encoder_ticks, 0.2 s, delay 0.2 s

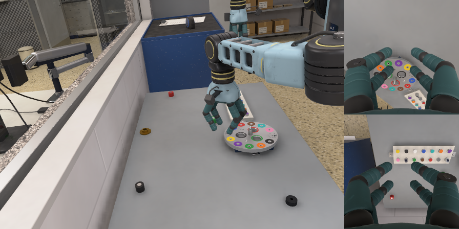R joints 19 126 -21 130 -61 70 112, 326 -378 238, 0 0 -100, 0 100 0, 30, tips 19 -23 131, 19 23 131, -19 23 131, -19 -23 131. L joints 85 33 -91 102 -95 87 35, 453 92 132, 0 1 -100, 84 -55 0, 30, tips 18 23 131, 19 -23 131, -19 -22 131, -19 23 131. Torso joints 657. Base. Camera 540 767 531, 7 -88 -46, -99 -2 -11
2263,3487,1806,3525,1350,2845,3319,30,19,-23,131,19,23,131,-19,23,131,-19,-23,131,3013,2428,1008,3205,963,3039,2452,30,18,23,131,19,-23,131,-19,-22,131,-19,23,131,657,0,0,2048

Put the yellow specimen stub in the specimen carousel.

2263,3487,1806,3525,1350,2846,3319,30,19,-23,131,19,24,131,-19,24,131,-19,-24,131,3029,2475,1024,3101,982,3053,2298,30,18,23,131,19,-24,131,-19,-23,131,-19,24,131,657,0,0,2048
